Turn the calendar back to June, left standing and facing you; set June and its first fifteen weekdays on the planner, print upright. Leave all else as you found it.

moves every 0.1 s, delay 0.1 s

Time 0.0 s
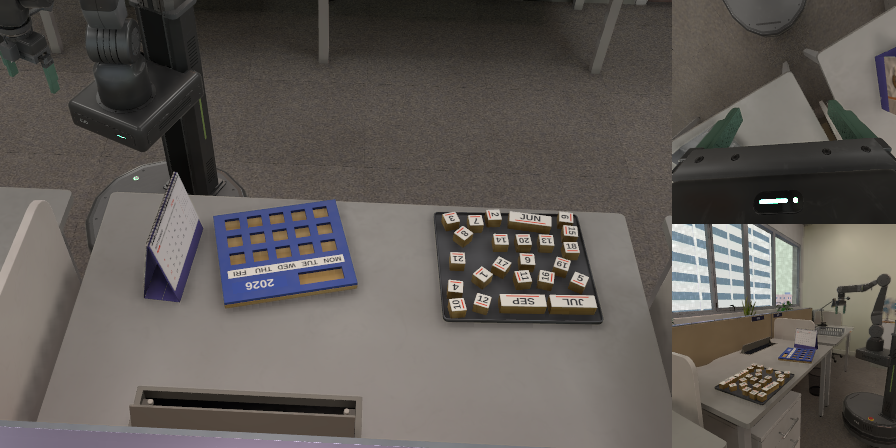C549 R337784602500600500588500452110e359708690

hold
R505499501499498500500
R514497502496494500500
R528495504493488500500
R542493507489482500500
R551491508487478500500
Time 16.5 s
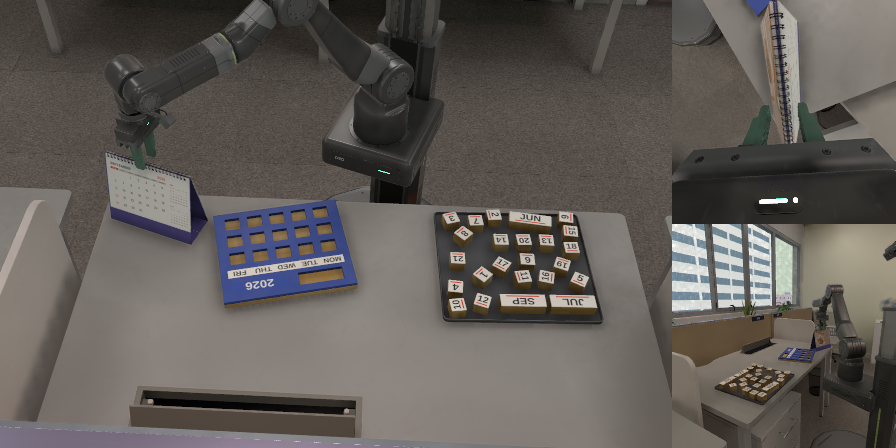C549 R398815572500600499461499408034e479734611

R504480522484513498540
R503487528477518497540
R502496529473521495540
R498504530471523495540
R493510530471523495500
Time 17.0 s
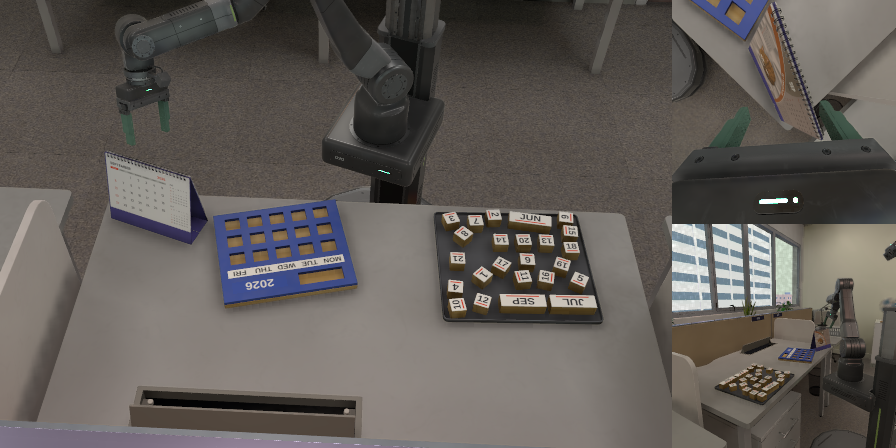C549 R398810587500590455430468436109e483724631

R486521527472522495500
R477532522474521496500
R471541516476520496500
R469544513477518496500
R469545511477518497500
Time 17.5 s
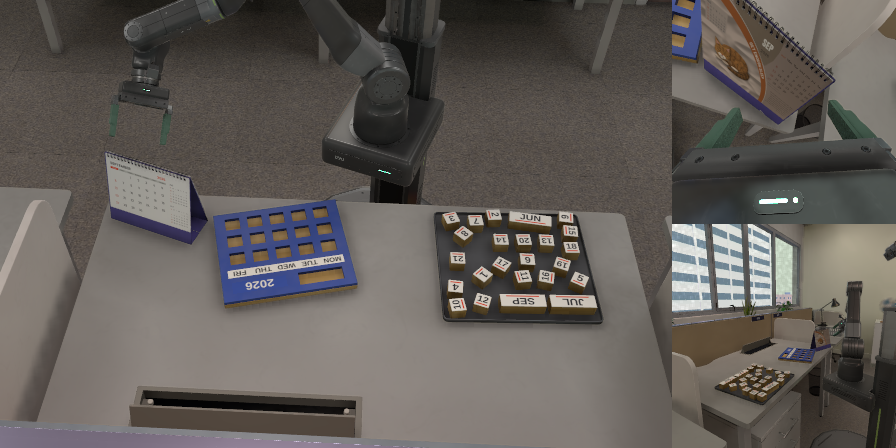C549 R386826597485563424411457482110e472729642

R469544509478518497500
R472542500482515497500
R476538490486511498500
R483527485491507499500
R491517485495503500500
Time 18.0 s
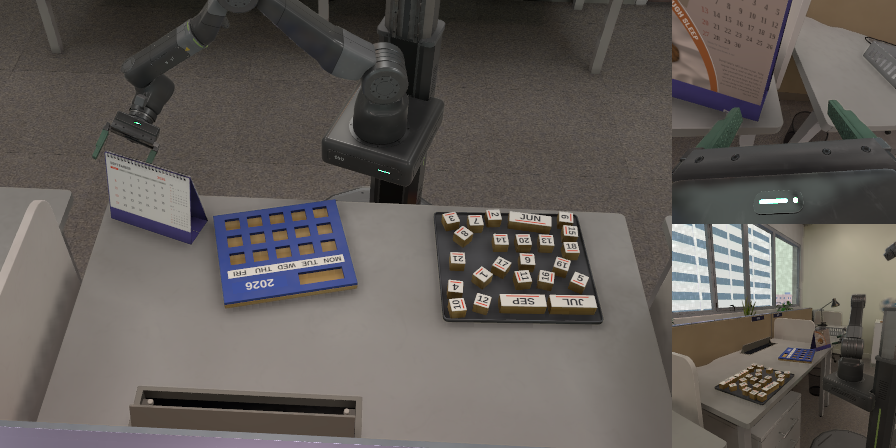C549 R370850597465536413409464522110e448753649

R497507490
R500501497499500500500
hold
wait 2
R501499499
hold
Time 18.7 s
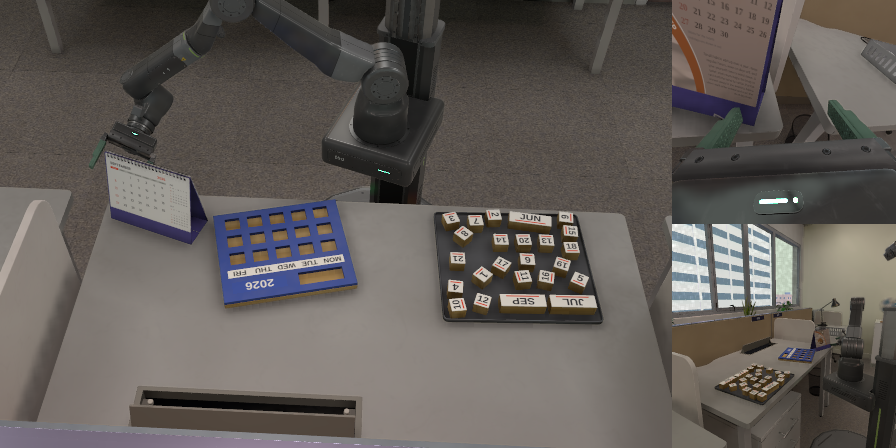C549 R369852594464534413409465524110e446756648

R501499498
hold
hold
hold
R504502496
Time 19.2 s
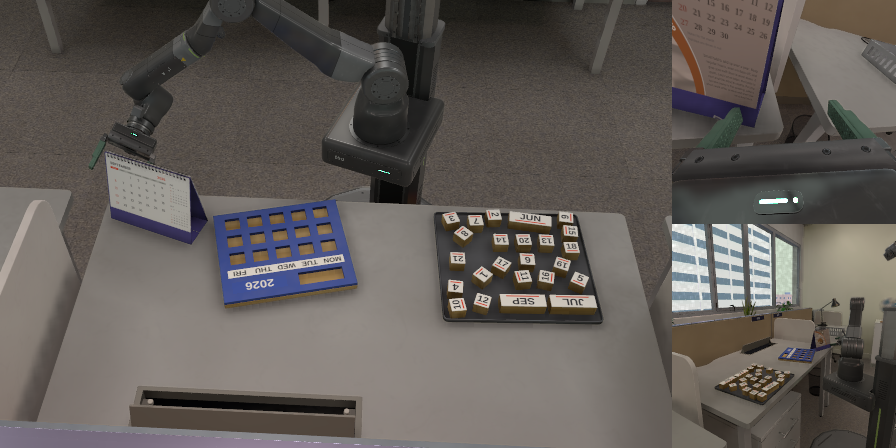C549 R369852594464534413409465523110e446756647

R507504493
R504503492500501500500
R500500494
hold
hold
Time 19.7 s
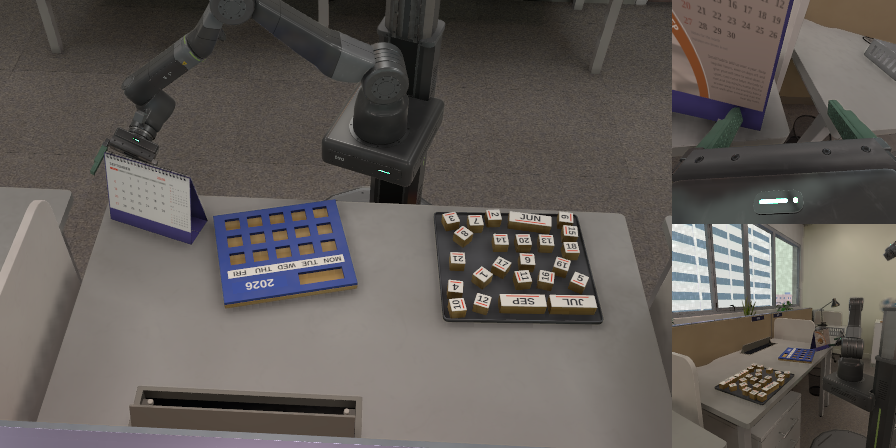C549 R370853590464534413409465524110e446756645

R501499500
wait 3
R501499501
hold
R501499501
hold
hold
R500497499500499500500
R500496498500498500500
R500496498
hold
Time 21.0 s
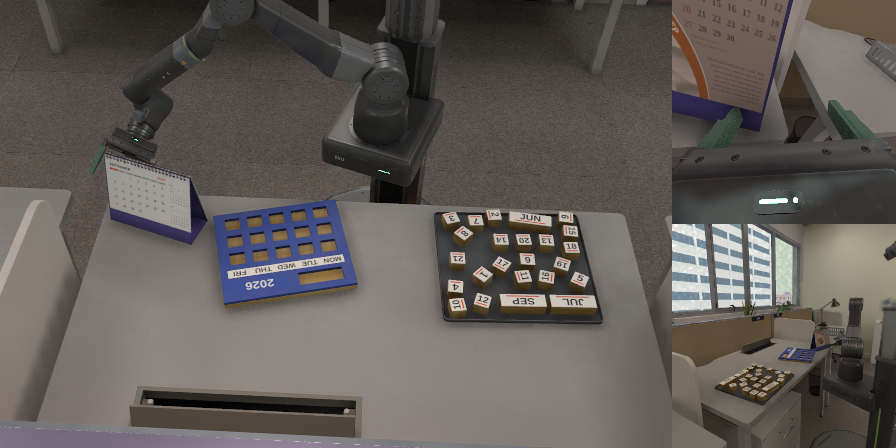C549 R369853590465534413409465523110e446756645

hold
R501498499
R500497499
R501497500
R502496503
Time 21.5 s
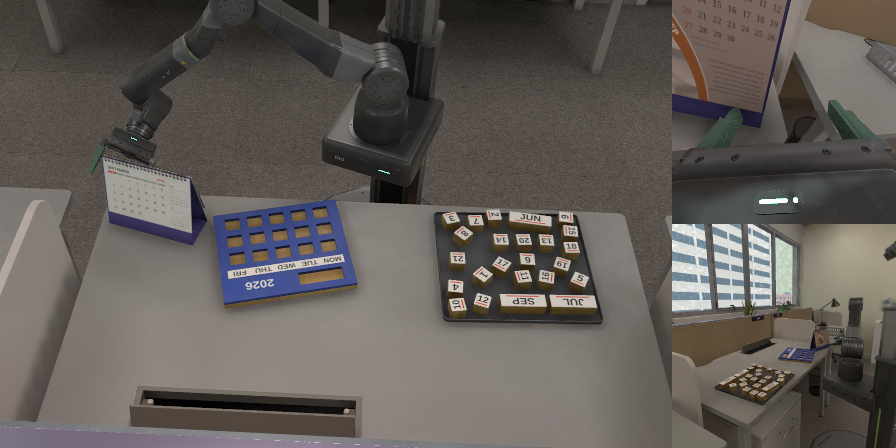C549 R369852590465534413409465523110e446756645

R503495505
R506491510
R508488516
R509482520
R511478521
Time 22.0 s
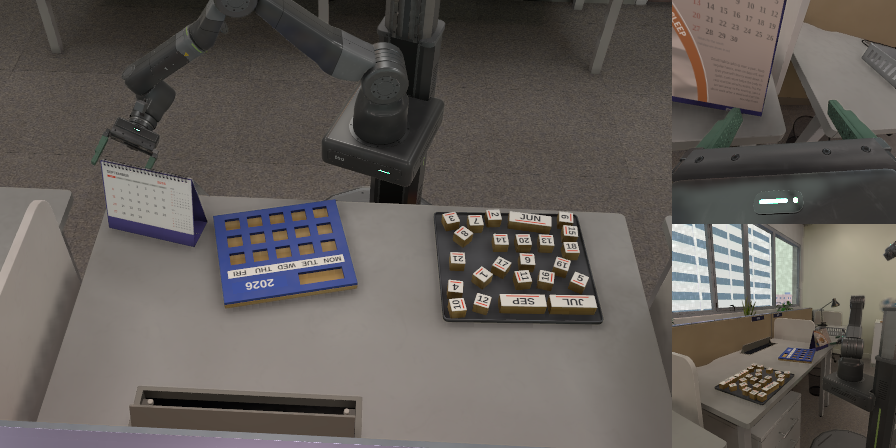C549 R372846596465534413409465523110e450751649

R511472522
R511467522
R509463519
R508460515
R505457509
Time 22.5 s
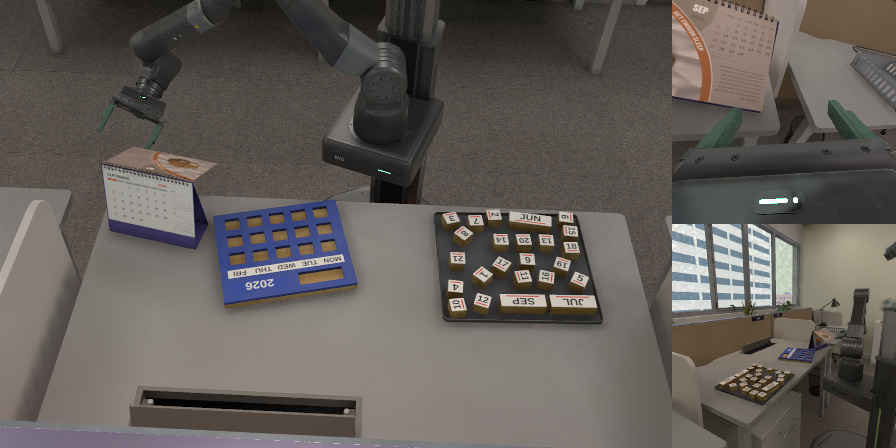C549 R376830607465534413409465523110e458741654

R503455504
R498455493
R494458484
R496474487
hold
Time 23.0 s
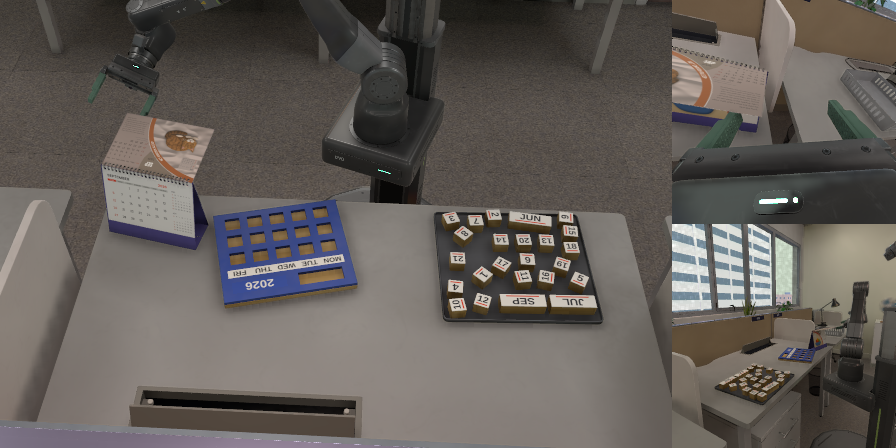C549 R375807604465534413409465522110e471729652

R500499500500500501500
hold
hold
R500494494
R497488487500499500500
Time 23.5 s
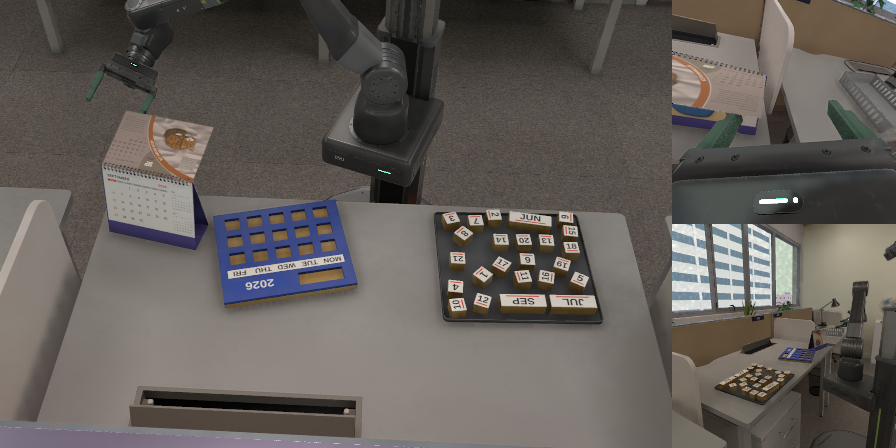C549 R375807604465534413409465522110e471730652

R494480478500498500500
R492475471500498500500
R492472467500498500500
R491474466500498500500
R490479464500497500500
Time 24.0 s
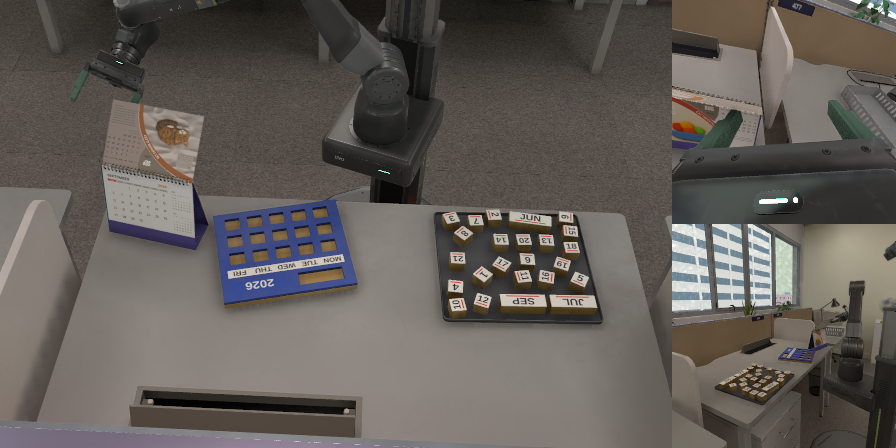C549 R371795589468534411408465519110e473729646

R489485462500497500500
R488492460500497500500
R489498460500498501500
R491502465500498501500
R494504475
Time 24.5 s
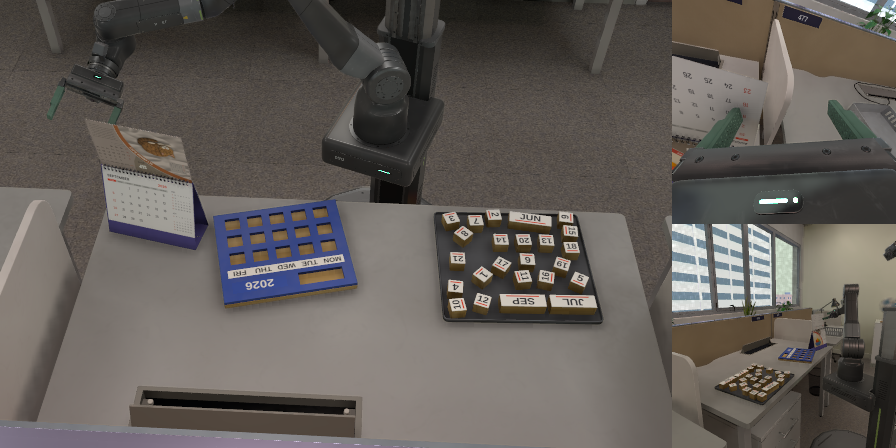C549 R365790568473535410407465514110e468733637

R499510494499499500500
R505516513
R509525529
R511533535
R511539535
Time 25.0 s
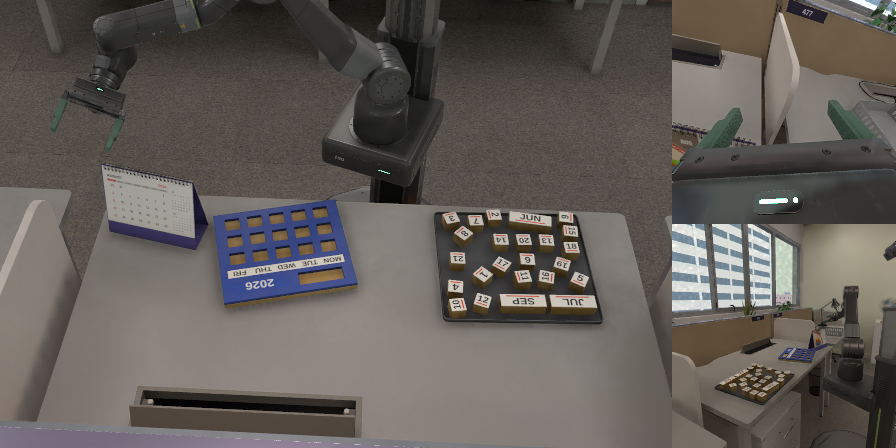C549 R366800572474534410407465513110e465736636

R510543531500499500500
R508548523
R506552515
R503554507
R501554501
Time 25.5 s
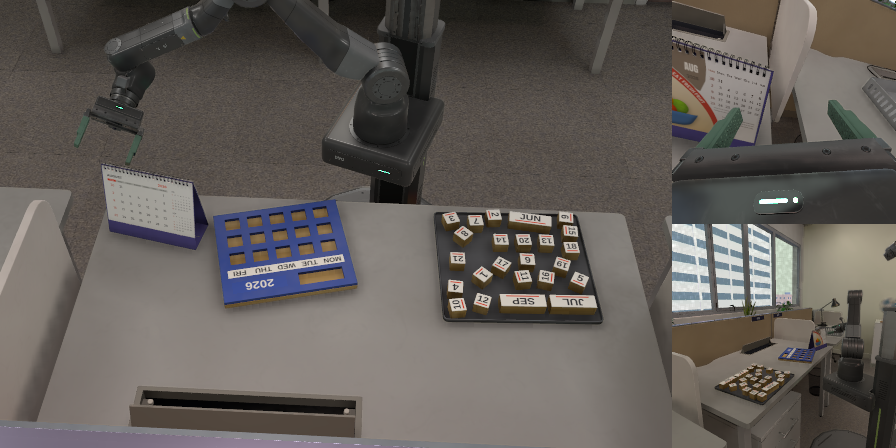C549 R369826585475534409407465512110e457743643

R500552497
R500547496
R500534495
R500521496
R501509498
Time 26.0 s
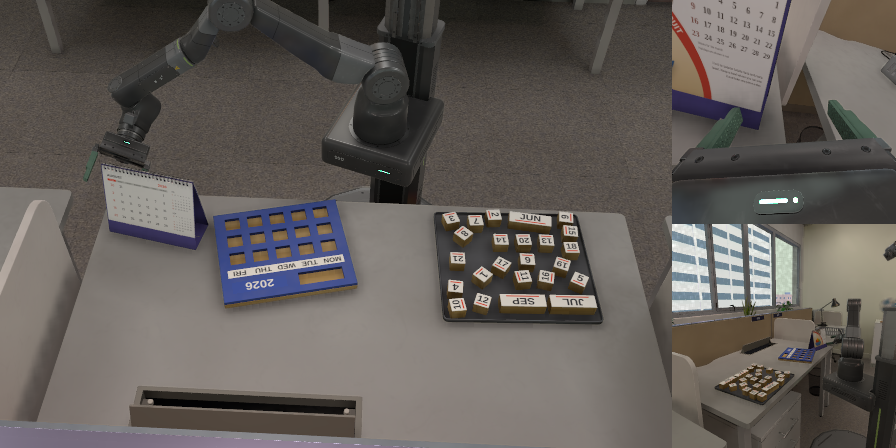C549 R369851583475534409407465512110e445758642

R501502500
hold
hold
R501498496
R501498492
R501498493
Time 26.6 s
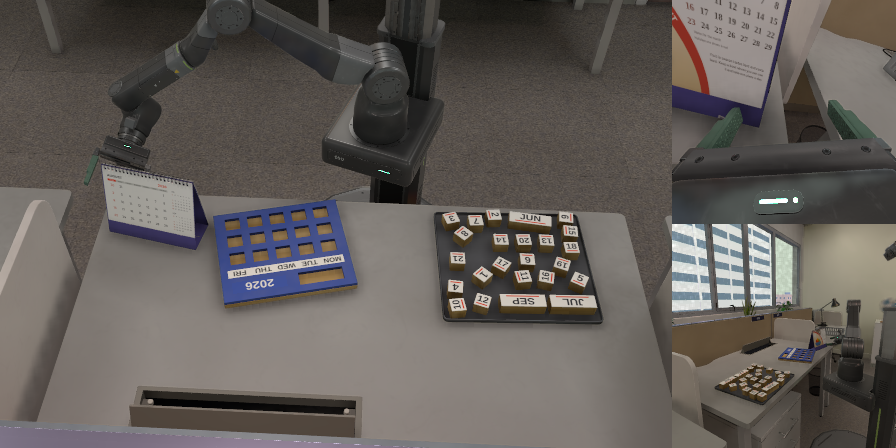C549 R369852582475534409407465512110e444760641

hold
R500498500
R500497500
hold
R501498501
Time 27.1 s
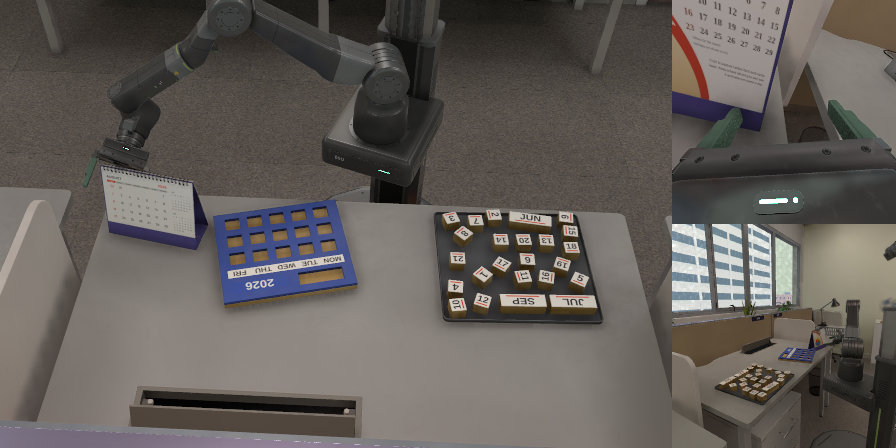C549 R368852580475534409407465512110e444760640

R502497502
R503494505
R505490511
R506487517
R508483520
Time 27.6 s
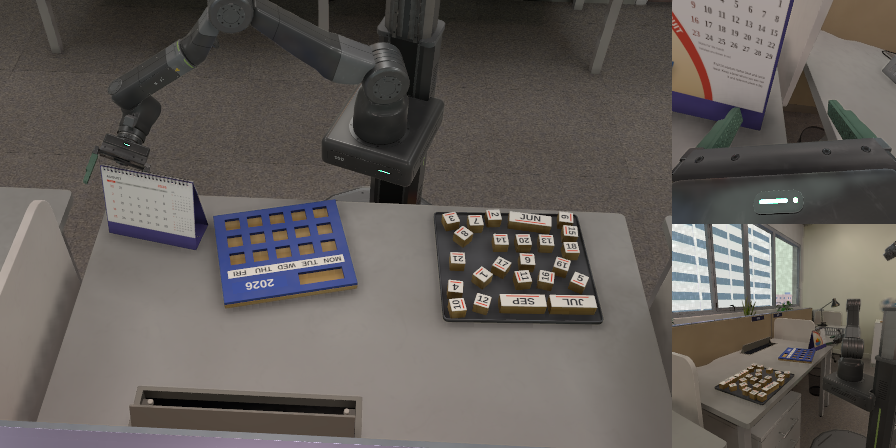C549 R369850582475534409407465512110e446758641

R508478522
R508472524
R508467523
R508462520
R507460515
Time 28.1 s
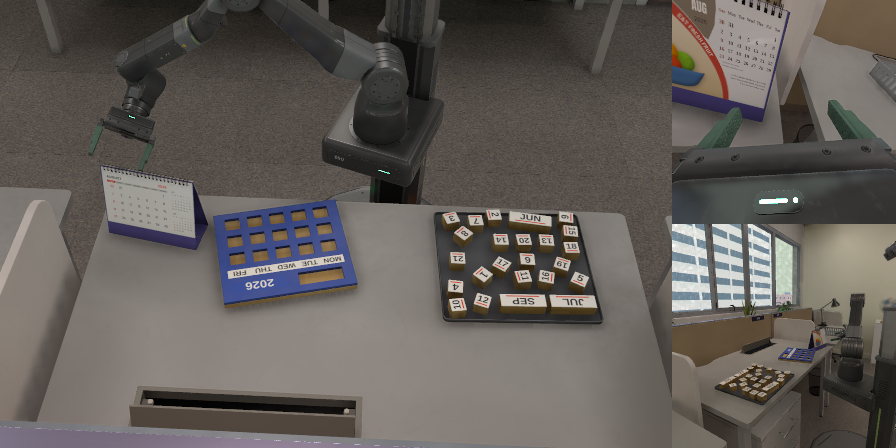C549 R372837595475534409407465512110e452747648

R504457510
R502455504
R499454493
R496458484
R497474486
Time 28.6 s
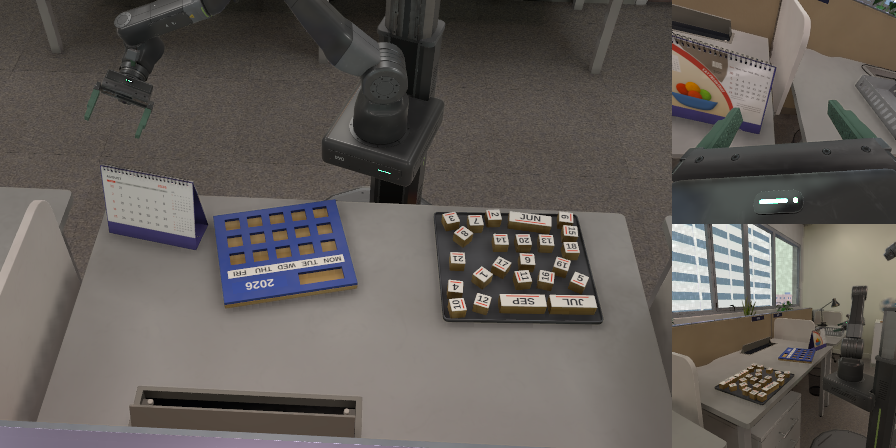C549 R374813598475534409407465512110e464736650

hold
hold
hold
R498506489
R494515478
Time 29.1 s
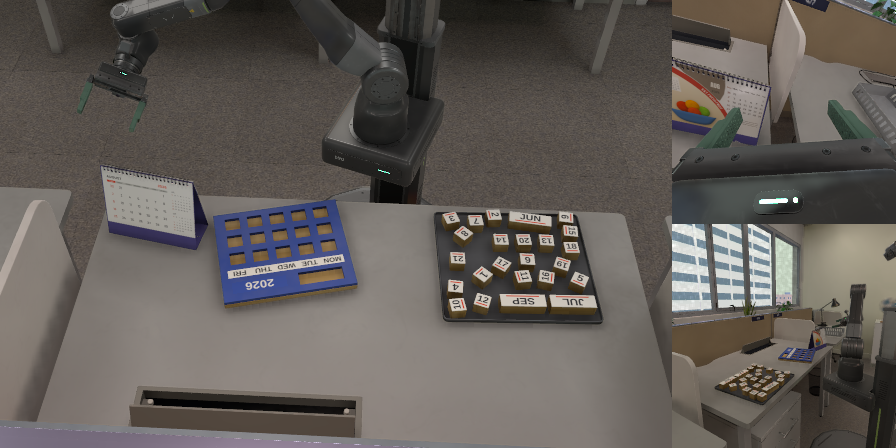C549 R373807595475534409407465512110e466734648

R492532474501499500500
R492545478
R496555487
R500558496
R501557498
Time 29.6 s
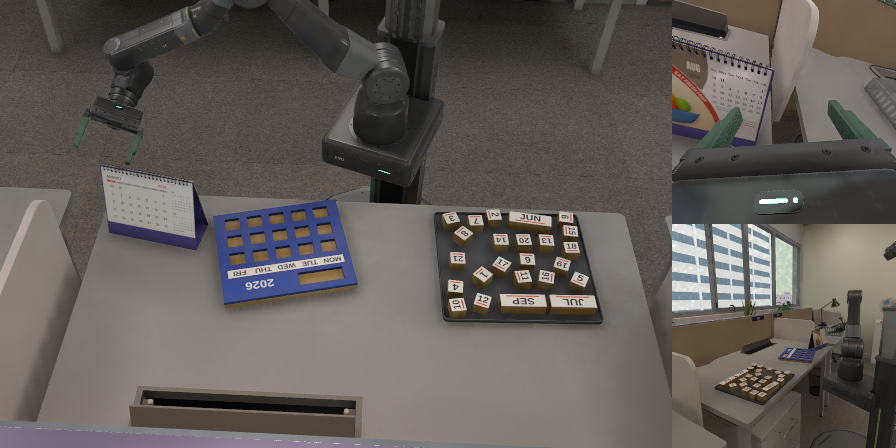C549 R369826584476535409407465511110e455745642

R500553496
R500540495
R500525496
R500511498
hold
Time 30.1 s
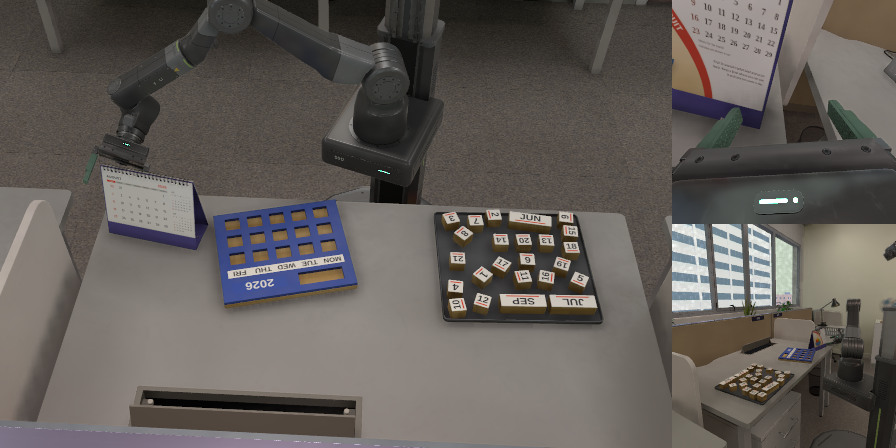C549 R369852582476535409407465511110e445759641

hold
hold
R501499496
R500499493
R500498494
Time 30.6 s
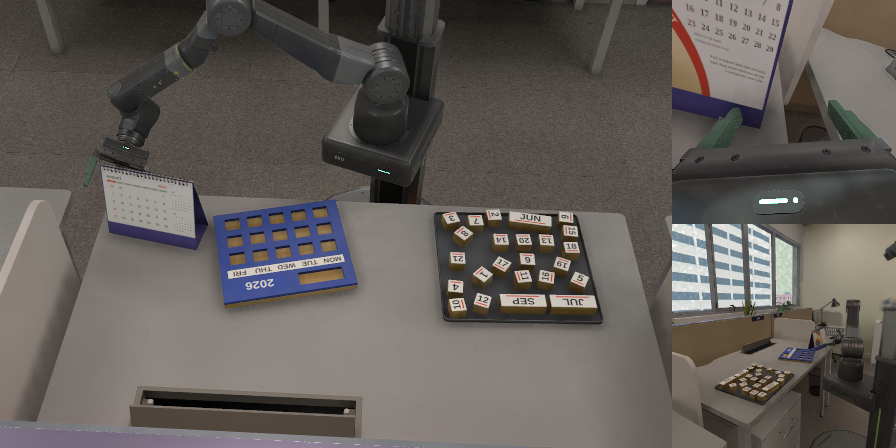C549 R368852580476535409407465511110e444760640

R500498498499500500500
R501498499
R501498500
hold
R501497501
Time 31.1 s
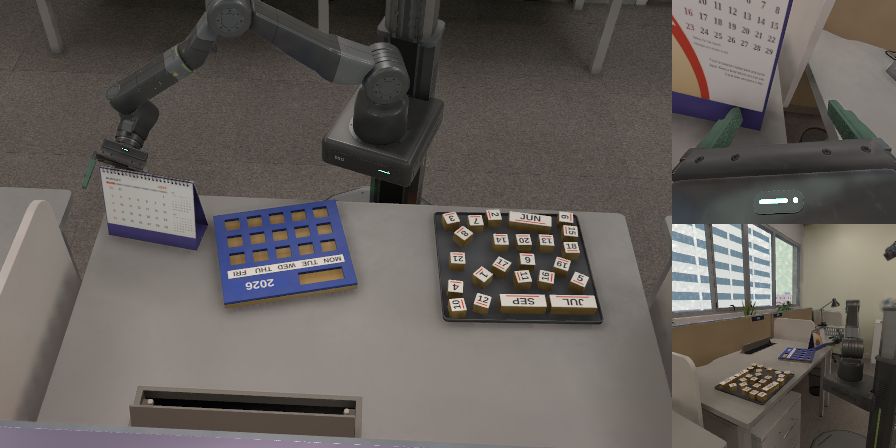C549 R368852579476534409407465511110e444760639

R502496502
R503494505
R504491511
R506487517
R507482521
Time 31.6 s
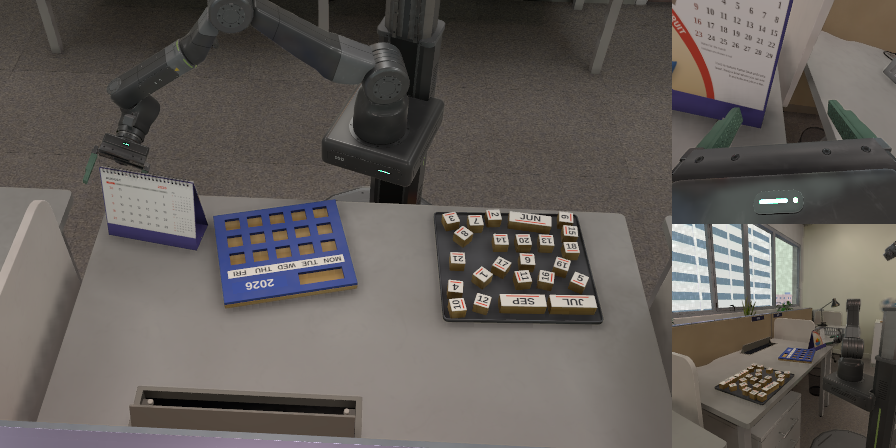C549 R369849582476534409407465511110e445758641

R508478522
R508472523
R508467523
R507463520
R506460515
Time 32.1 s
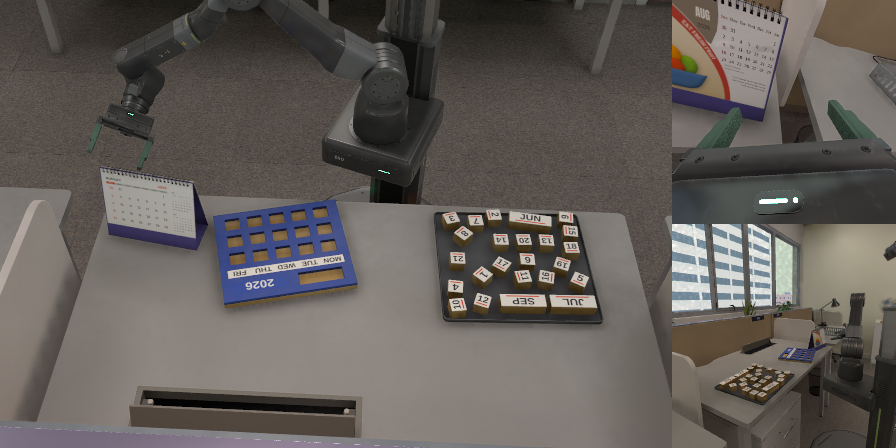C549 R372832596476534409407465512110e454745649

R504457510
R502455505
R499454493
R497458484
R498474487
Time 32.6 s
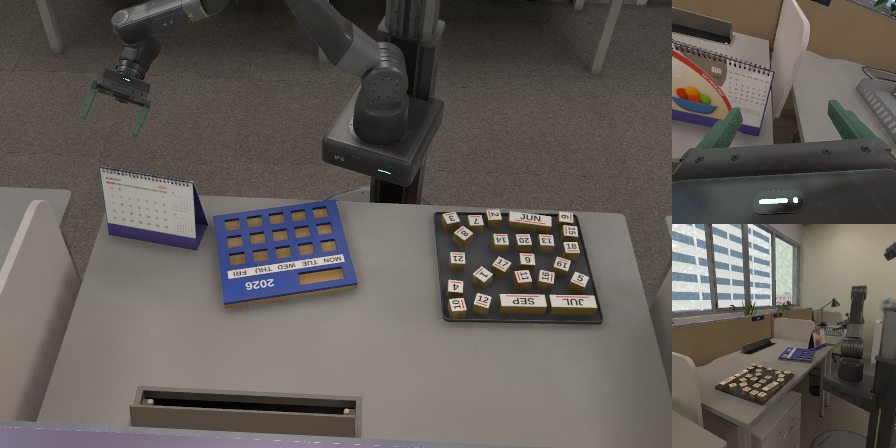C549 R373811596476534409407465511110e463736650

R500491495
hold
hold
R497506489500499501500
R493515477500498501500
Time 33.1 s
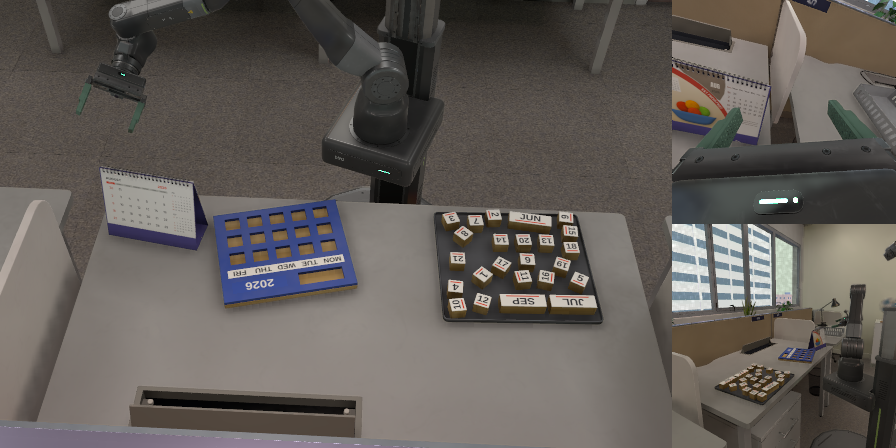C549 R372807592476534409407465511110e464735647

R492531472500498500500
R493545475
R496555486
R499558496
R500557498
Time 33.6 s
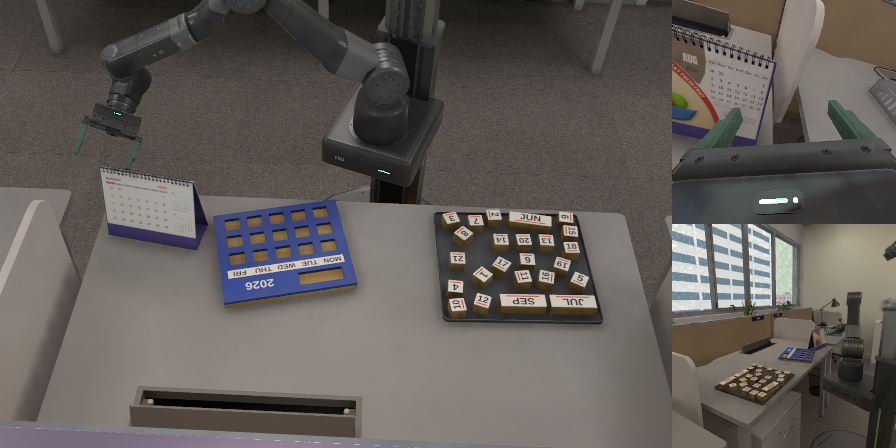C549 R368830582478534408407465509110e454746642

R500553496
R500541495
R500526496
R501511498
R501502500
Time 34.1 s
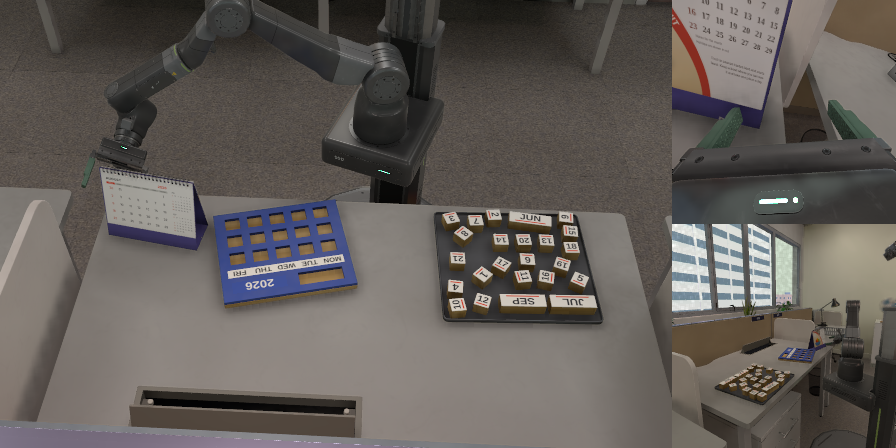C549 R368852580478534408407465509110e444761640

hold
hold
hold
R501499497
R500498494500499500500
R500498494
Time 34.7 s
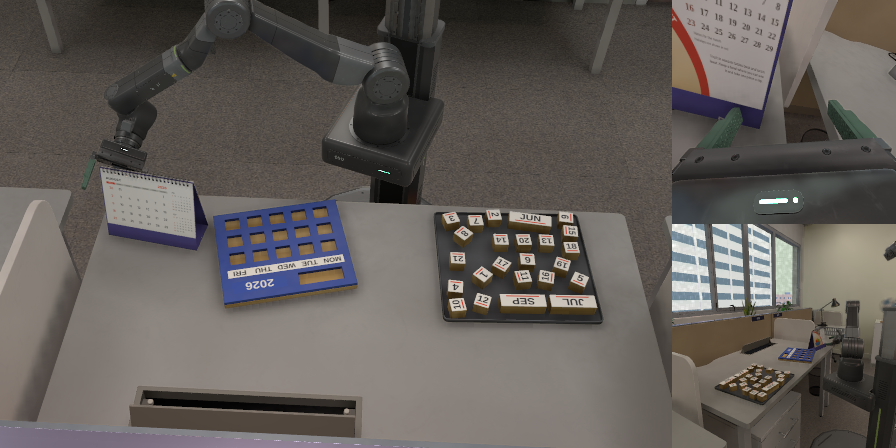C549 R368852578479534408407465509110e443762639

hold
R501498499
R501497500
R501497500
R501497500
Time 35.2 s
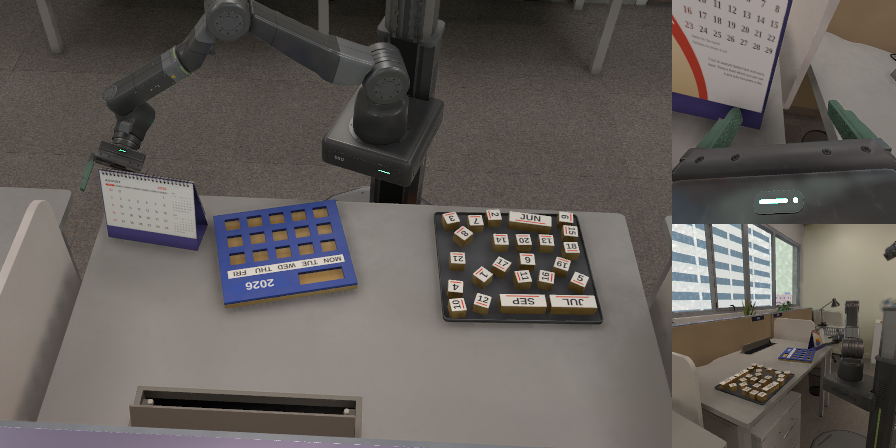C549 R368852577479534408407465508110e444761639

R502496502
R503494505
R504491511
R506488517
R507482522
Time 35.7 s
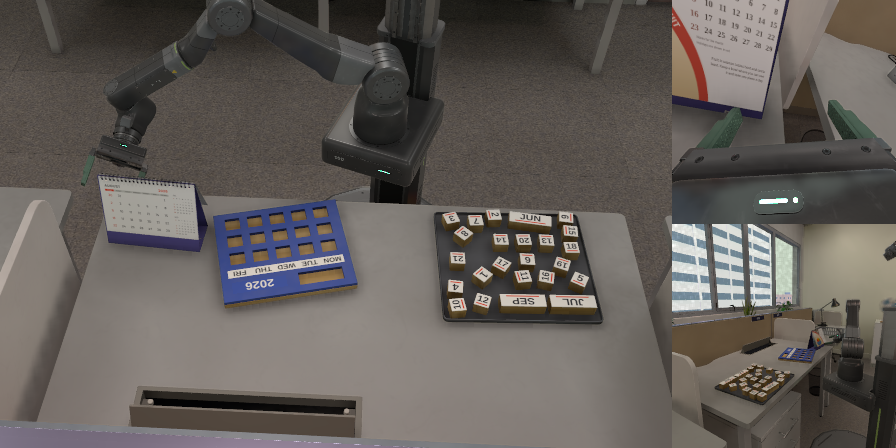C549 R368849581479534408407465508110e445760640

R507477523
R507472523
R507467523
R507463520
R506459516
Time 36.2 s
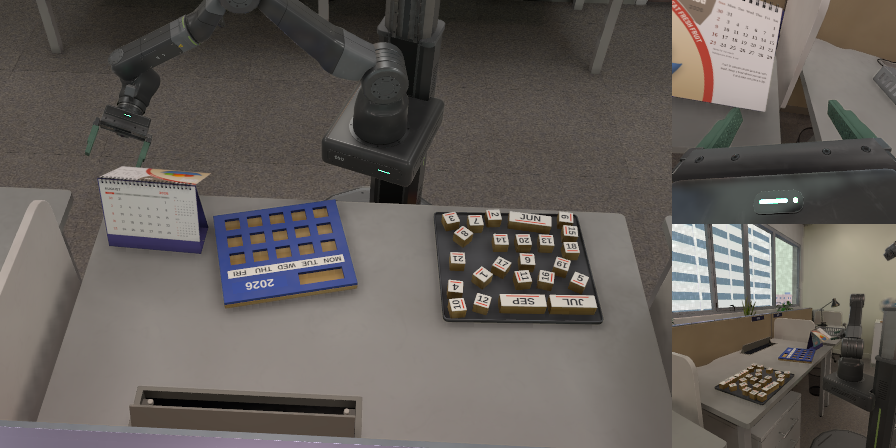C549 R371835593479534408407465508110e451749647

R504457510
R502455504
R499455493
R497457484
R498474487
